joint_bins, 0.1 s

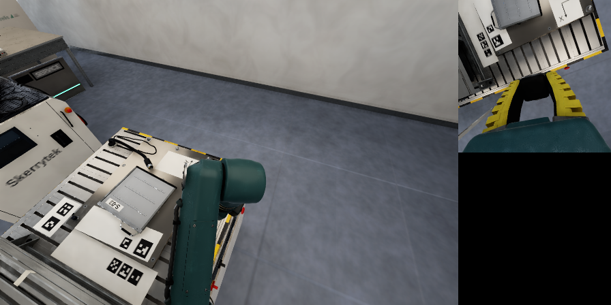R joints -19 -7 90 42 20 -115 -58, 413 157 458, 2 34 -94, 100 -6 0, 41. Torso joints 483. Base. Camera 268 33 934, 56 27 -78, 43 -90 0

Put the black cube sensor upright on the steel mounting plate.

128 128 128 128 128 128 128 63 128 151 129 138
